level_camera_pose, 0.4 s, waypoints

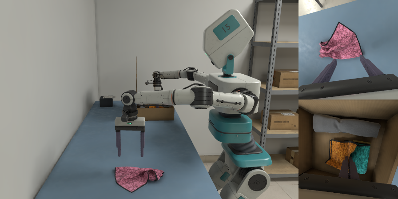R 68 566 2051, 1 98 -19, -4 19 98, 3. L -81 520 1098, 0 100 0, -100 0 5, 91. Base. Camera 611, 0 24 97, 100 0 0
R517641763501598481496519598003 L480630525500600500400500505091 B500500500

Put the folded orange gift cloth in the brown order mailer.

R517642763501598481496519598000
